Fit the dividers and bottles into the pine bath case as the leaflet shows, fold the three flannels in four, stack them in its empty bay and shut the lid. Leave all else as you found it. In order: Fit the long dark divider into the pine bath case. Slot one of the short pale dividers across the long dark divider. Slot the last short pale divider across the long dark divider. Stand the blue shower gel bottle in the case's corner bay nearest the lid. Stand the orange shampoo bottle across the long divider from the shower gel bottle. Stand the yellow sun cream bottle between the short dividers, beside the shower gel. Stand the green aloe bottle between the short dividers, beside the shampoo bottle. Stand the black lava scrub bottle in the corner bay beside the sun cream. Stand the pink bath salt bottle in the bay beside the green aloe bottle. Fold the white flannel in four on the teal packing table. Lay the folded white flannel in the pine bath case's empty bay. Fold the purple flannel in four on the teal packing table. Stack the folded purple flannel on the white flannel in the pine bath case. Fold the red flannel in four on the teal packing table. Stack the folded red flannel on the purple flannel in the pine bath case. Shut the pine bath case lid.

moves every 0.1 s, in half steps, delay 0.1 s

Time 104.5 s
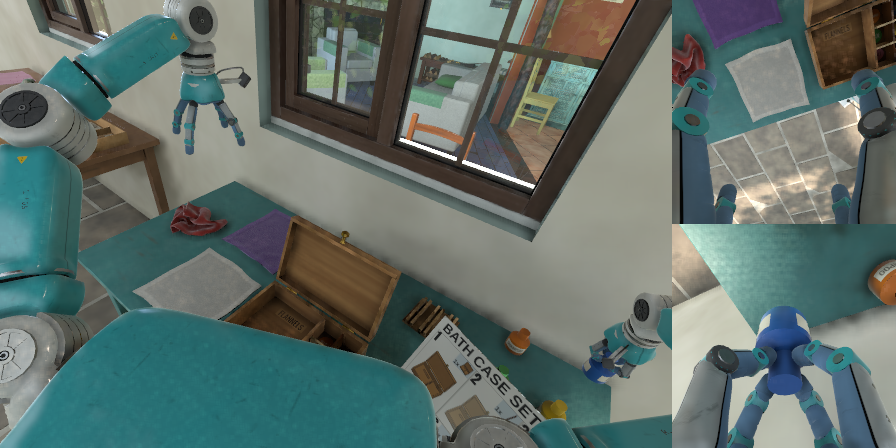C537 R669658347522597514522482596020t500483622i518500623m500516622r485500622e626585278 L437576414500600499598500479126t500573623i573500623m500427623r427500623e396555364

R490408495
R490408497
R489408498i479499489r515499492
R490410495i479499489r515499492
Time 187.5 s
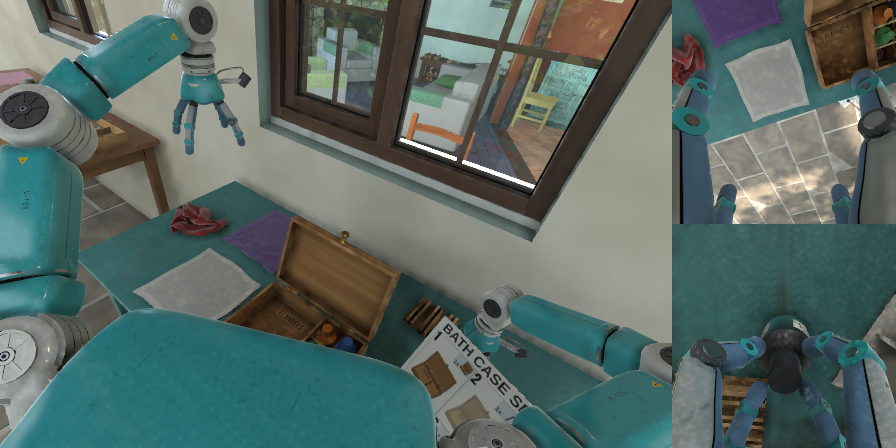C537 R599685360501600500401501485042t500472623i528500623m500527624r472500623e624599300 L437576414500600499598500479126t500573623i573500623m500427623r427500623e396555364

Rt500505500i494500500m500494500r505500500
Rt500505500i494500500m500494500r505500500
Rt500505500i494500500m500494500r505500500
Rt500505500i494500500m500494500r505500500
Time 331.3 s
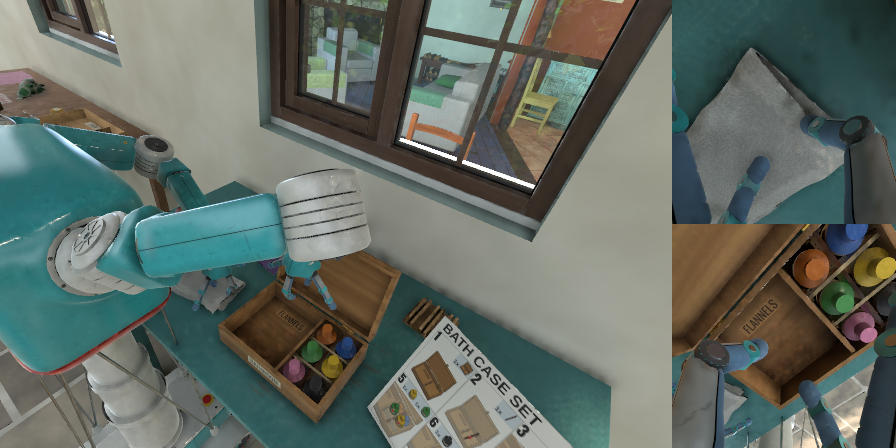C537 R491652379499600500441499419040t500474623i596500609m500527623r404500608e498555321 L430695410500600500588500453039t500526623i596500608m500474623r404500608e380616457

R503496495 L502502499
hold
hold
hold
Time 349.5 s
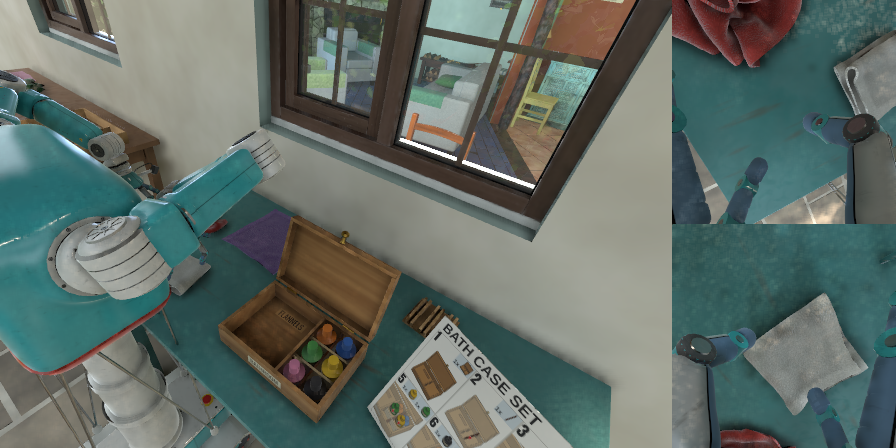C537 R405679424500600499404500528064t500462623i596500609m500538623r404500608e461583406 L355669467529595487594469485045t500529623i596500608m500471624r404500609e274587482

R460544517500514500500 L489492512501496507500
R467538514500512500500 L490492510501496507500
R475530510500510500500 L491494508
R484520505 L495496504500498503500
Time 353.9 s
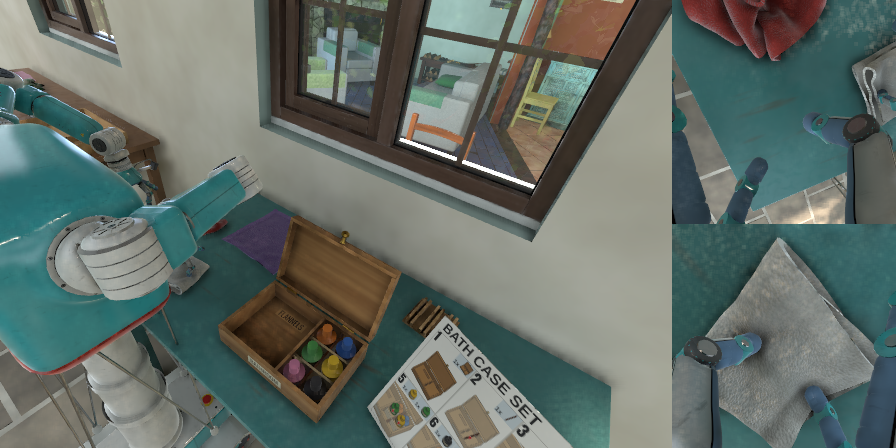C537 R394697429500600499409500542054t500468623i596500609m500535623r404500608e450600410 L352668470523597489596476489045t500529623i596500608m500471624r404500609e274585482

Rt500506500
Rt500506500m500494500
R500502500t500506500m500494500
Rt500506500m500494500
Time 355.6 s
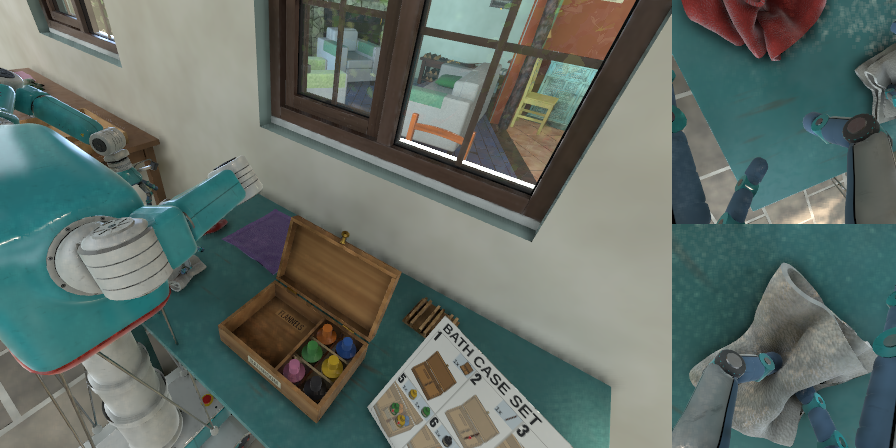C537 R394697429499600499409500542013t500490621i595500610m500517621r406500611e449600410 L352668470523597489596476489045t500529623i596500608m500471624r404500609e274585482

Ri495500504m500476485r505500504
R500502500i494500504r507500505
hold
Ri495500503
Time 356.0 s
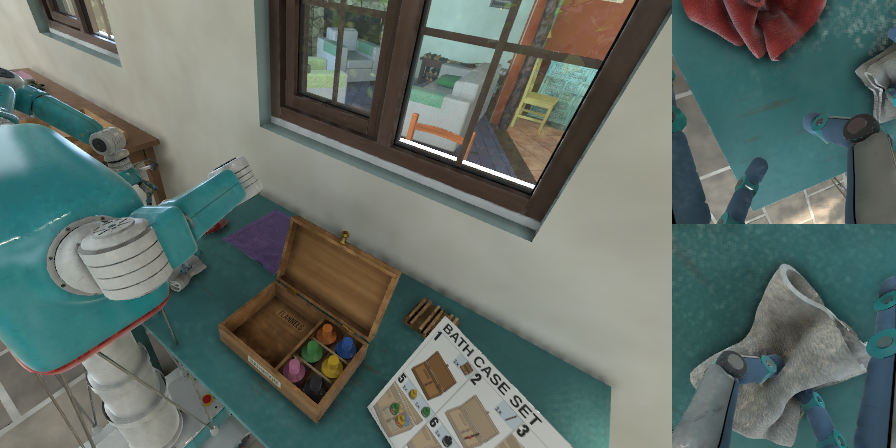C537 R394697429500600499409500542011t500491620i588500615m500516620r414500617e449600410 L352668470523597489596476489045t500529623i596500608m500471624r404500609e274585482

Ri494500503
Ri494500503
R500502500
Ri495500502
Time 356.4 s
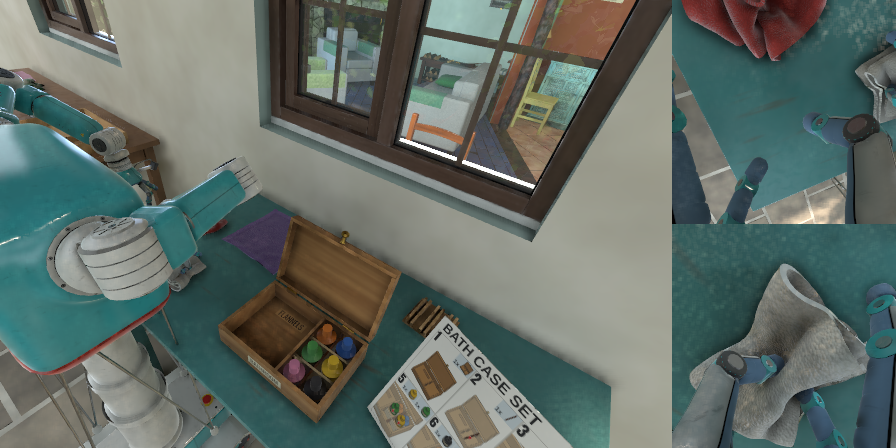C537 R394697429500600499409500542011t500491620i581500619m500516620r418500619e449600410 L352668470523597489596476489045t500529623i596500608m500471624r404500609e274585482

Ri496500502
hold
R502502499
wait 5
R500504500
hold
R502502499
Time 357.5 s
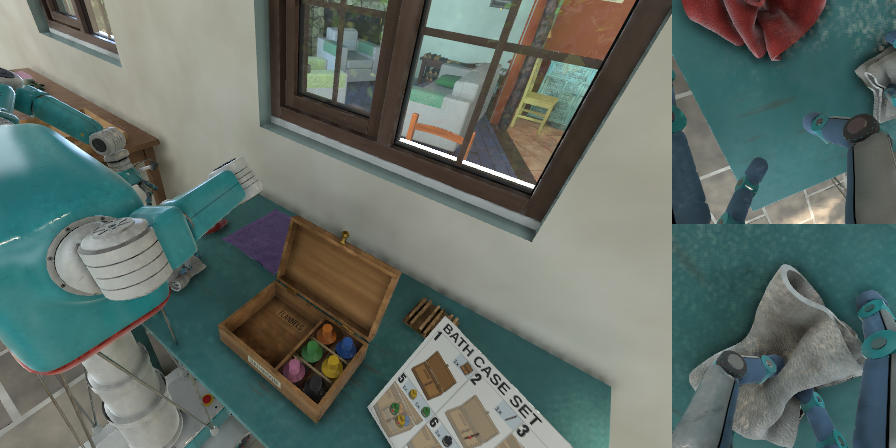C537 R394698428499600499409500542011t500491620i575500622m500516620r418500619e449600410 L352668470523597489596476489045t500529623i596500608m500471624r404500609e274585482

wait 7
R500496500
R502494499
R503490497
R505482496
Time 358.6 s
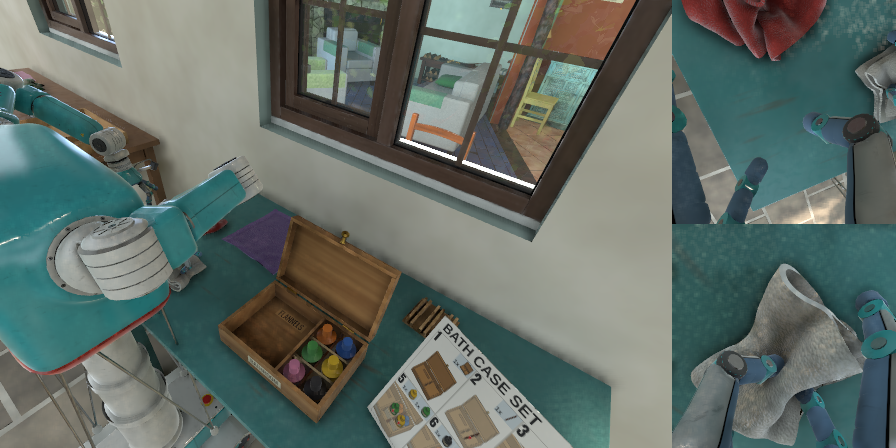C537 R394697428500600499409500542011t500491620i575500622m500516620r418500619e450600410 L352668470523597489596476489045t500529623i596500608m500471624r404500609e274585482

R506470495
R508464494
R514462491
R518462490502502499500
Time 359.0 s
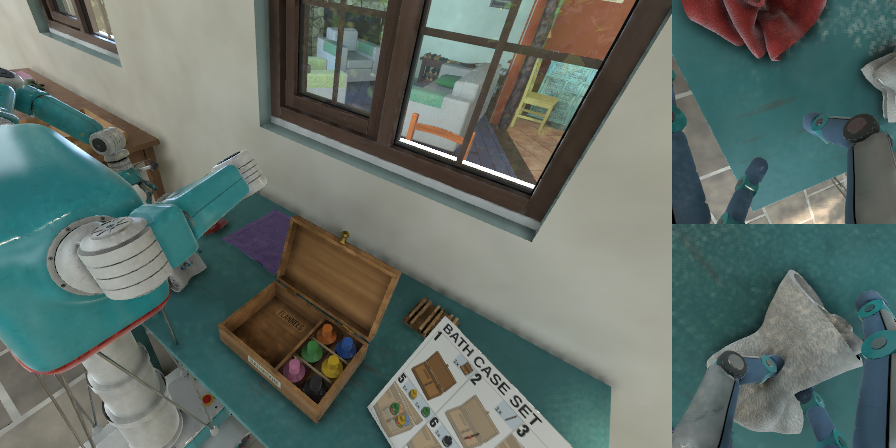C537 R396691427500600499409500542011t500491620i575500622m500515620r418500619e452596410 L352668470523597489596476489045t500529623i596500608m500471624r404500609e274585482

R520464489
R520468486502504499500
R517474489
R514480491r498500499
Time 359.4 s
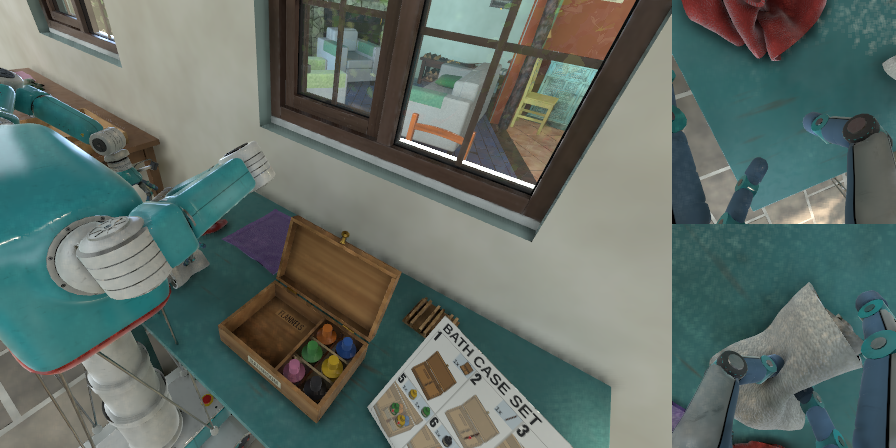C537 R400684425500600500410500544011t500491620i575500622m500515620r417500619e457590408 L352668470523597489596476489045t500529623i596500608m500471624r404500609e274585482

R509486495
R505490496
hold
R500496497500502500500
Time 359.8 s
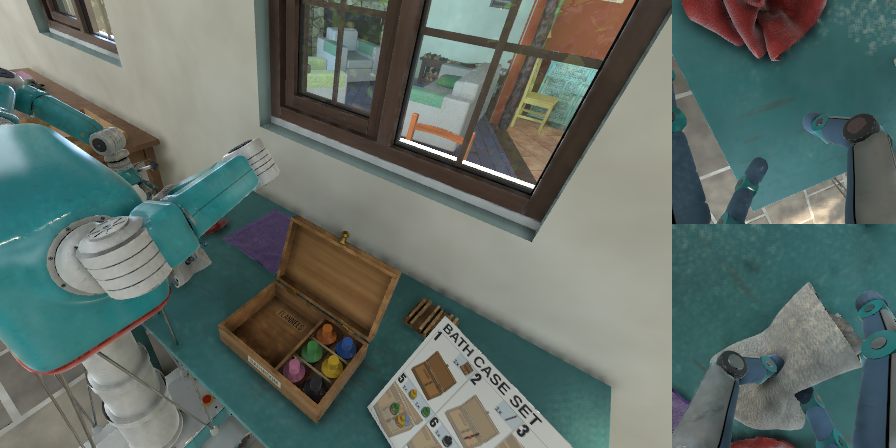C537 R402682424500600500410500544011t500491620i575500622m500515620r416500618e459587407 L352668470523597489596476489045t500529623i596500608m500471624r404500609e274585482

hold
hold
hold
hold
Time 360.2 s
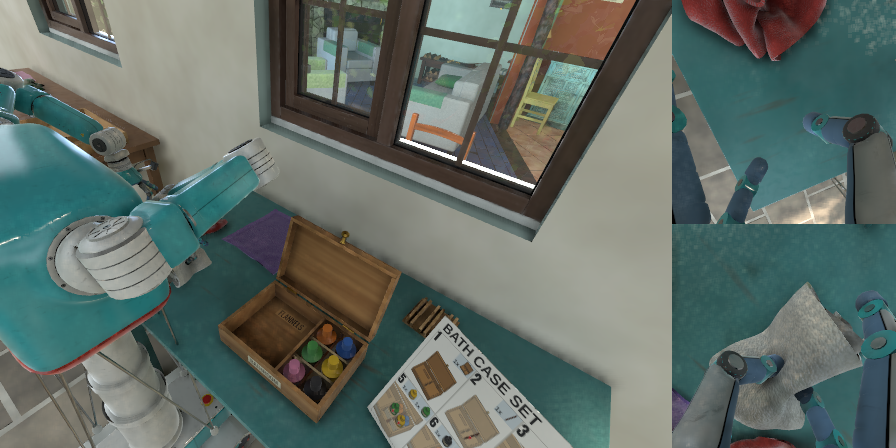C537 R402682424500600500410500545011t500491620i575500622m500515620r416500618e460587407 L352668470523597489596476489045t500529623i596500608m500471624r404500609e274585482

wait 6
R503496497
R511494494
R520490489500502500500e515484493
R529486482
R539482476500504500500
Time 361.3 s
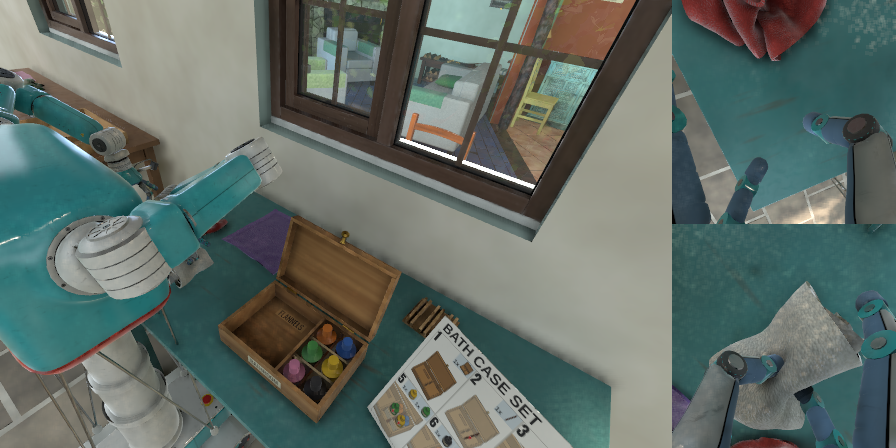C537 R404681423500600500411500545011t500491620i575500622m500515620r416500618e461586406 L352668470523597489596476489045t500529623i596500608m500471624r404500609e274585482

R548478471500504500500
R554474469500504500500
R557474466500504500500
R559474465500506500500
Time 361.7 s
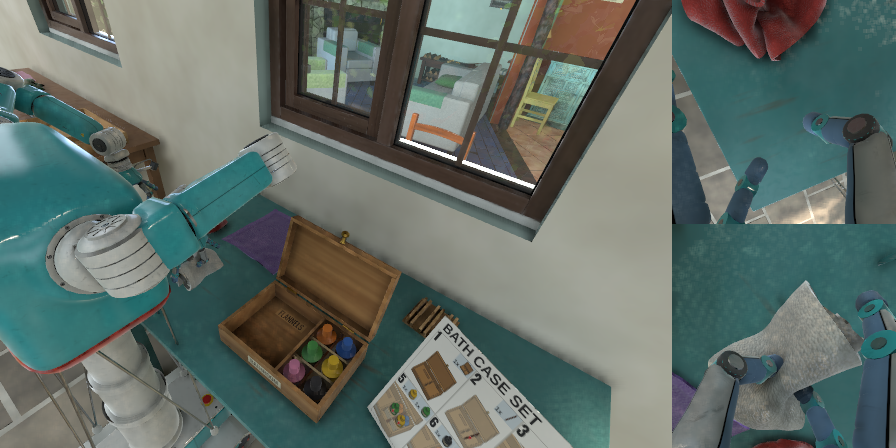C537 R414677417500600500412500547011t500491620i575500622m500515620r416500618e471580401 L352668470523597488596476489045t500529623i596500608m500471624r404500609e274585482

R561476464500506500500
R561480464500506500500e546474452
R559484462e546472449
R561490461500504500500e544480446
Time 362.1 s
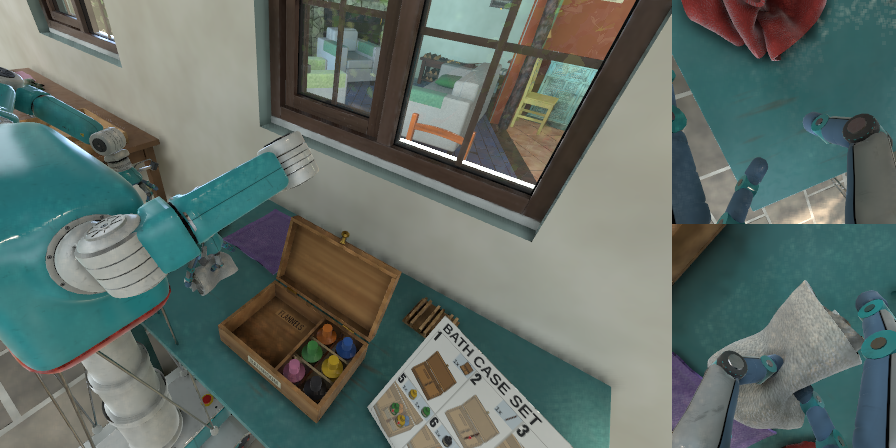C537 R427672410500600501414500551011t500491620i575500622m500515620r416500618e482574391 L352668470523597489596476489045t500529623i596500608m500471624r404500609e274585482

R560494459500506500500
R560498459497506500500
R560498459499506498500
R561498458500506500500
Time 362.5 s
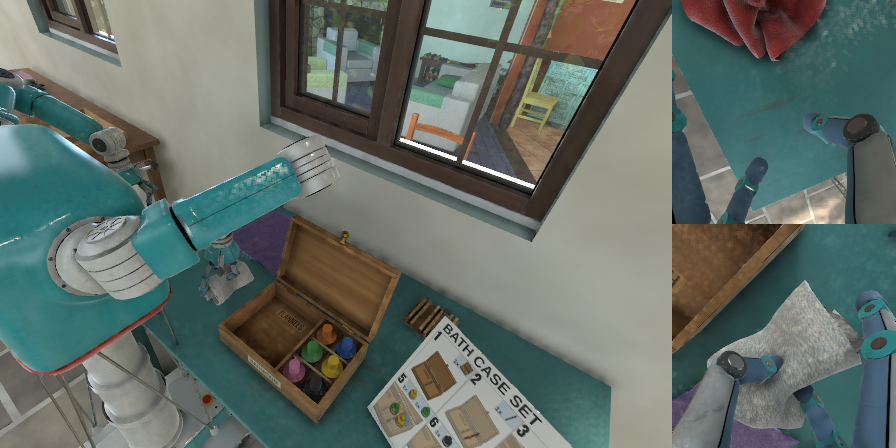C537 R441671401500600500416500554011t500491620i575500622m500515620r416500618e492571379 L352668470523597489596476489045t500529623i596500608m500471624r404500609e274585482

R561498458500506500500
R560498459500506500500
R561498461
R560500459500504500500e520488430
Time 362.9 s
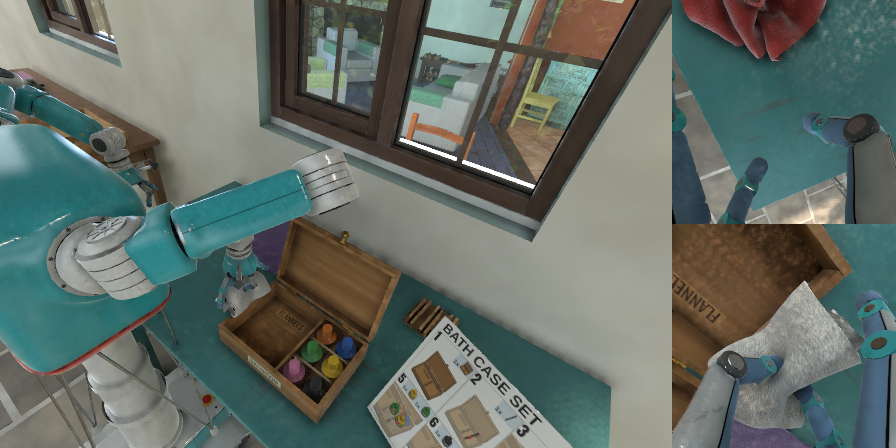C537 R454671393500600500418500557011t500491620i575500622m500515620r416500618e499569364 L352668470523597489596476489045t500529623i596500608m500471624r404500609e274585482

R558504460500504500500e522500423
R554510461499504498500e522516423
R551516464e521526424
R542514469e514526435
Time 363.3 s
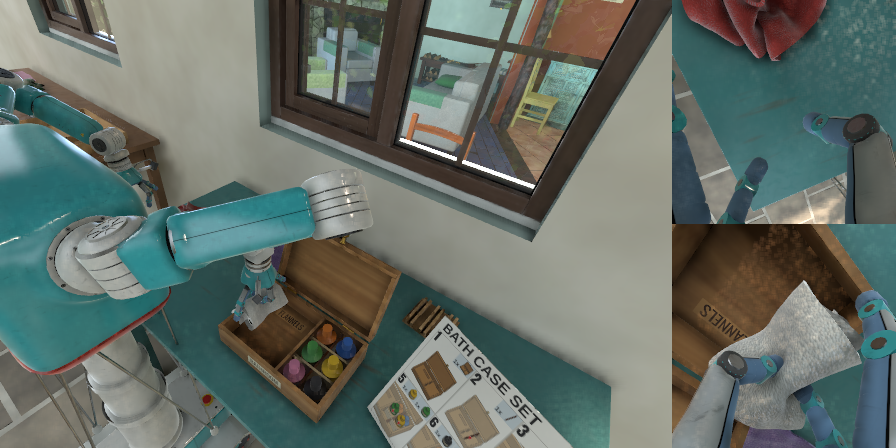C537 R466673384499600500419500559011t500491620i575500622m500515620r416500618e504570347 L352668470523597489596476489045t500529623i596500608m500471624r404500609e274585482

R532512476e507514455
R521508485
R512504490502502499500
hold
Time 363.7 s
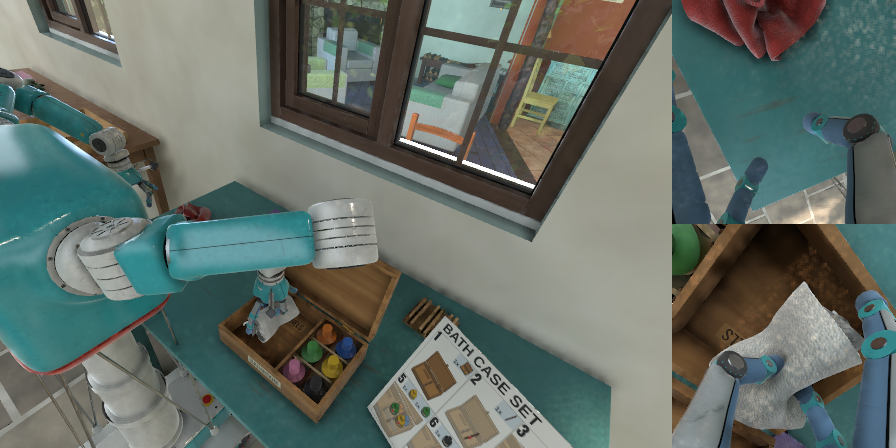C537 R473676379500600499419500559011t500491620i575500622m500515620r416500618e506573337 L352668470523597489596476489045t500529623i596500608m500471624r404500609e274585482

hold
hold
hold
hold
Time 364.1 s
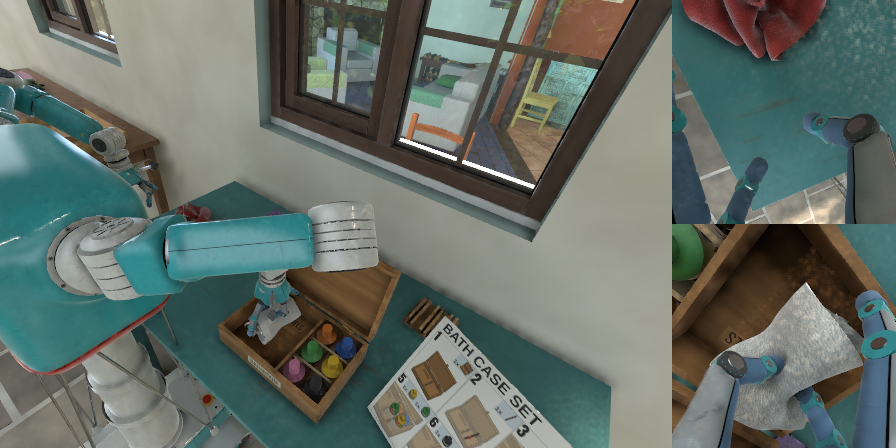C537 R474676378500600500420500560011t500491620i575500622m500515620r416500618e506573336 L352668470523597489596476489045t500529623i596500608m500471624r404500609e274585482

hold
hold
hold
hold
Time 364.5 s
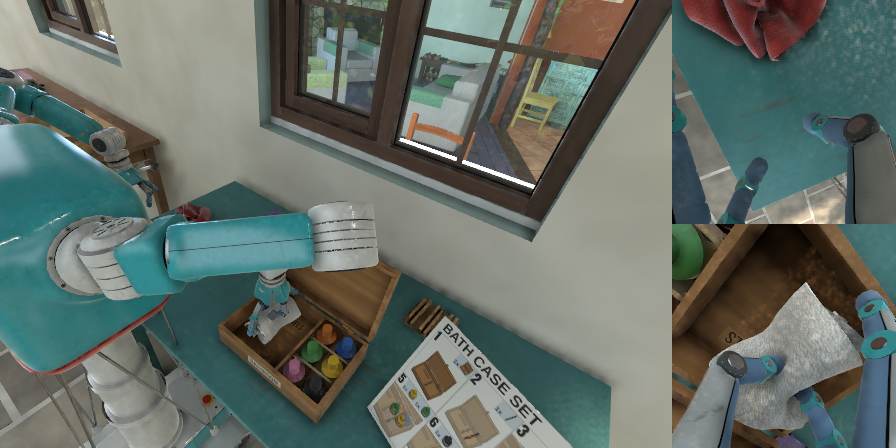C537 R474676378500600500420500560011t500491620i575500622m500515620r416500618e506573336 L352668470523597489596476489045t500529623i596500608m500471624r404500609e274585482

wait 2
R500498500
R500502500
R499504498
R499508498
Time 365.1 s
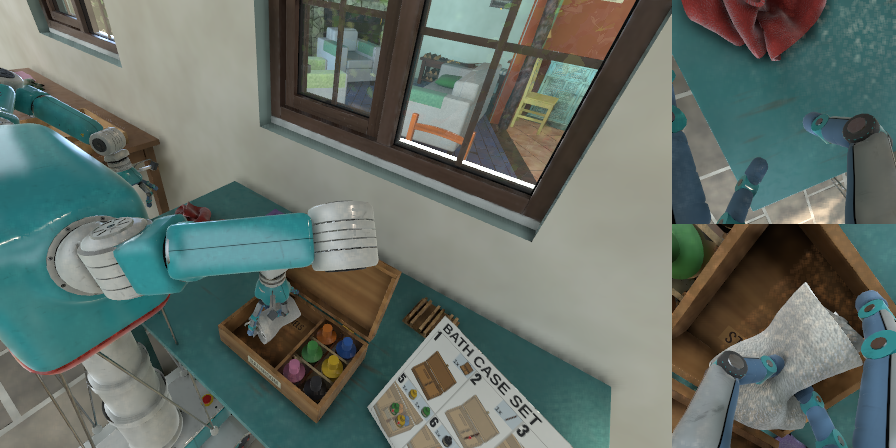C537 R474677379500600500420500560011t500491620i575500622m500515620r416500618e506573336 L352668470523597489596476489045t500529623i596500608m500471624r404500609e274585482

R497508497
R497508497500500500500
R500508497
R500510497
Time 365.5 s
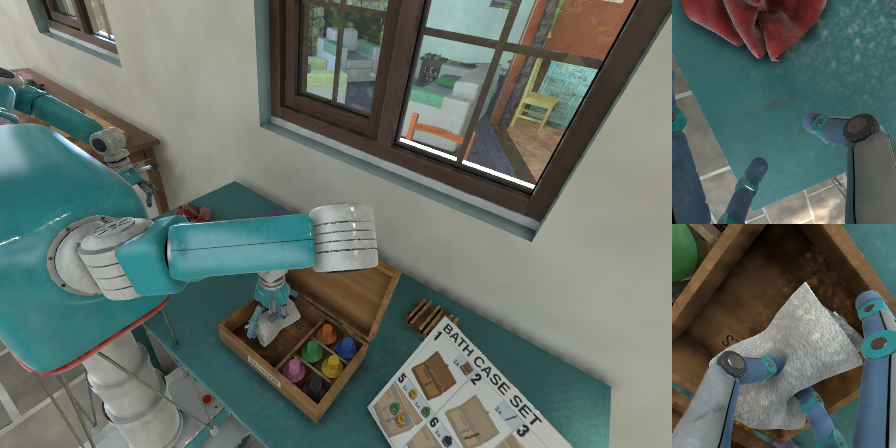C537 R474679378500600500420500560011t500491620i575500622m500515620r416500618e506575337 L352668470523597489596476489045t500529623i596500608m500471624r404500609e274585482

R499510498
R499510498
R499508498
R499508498
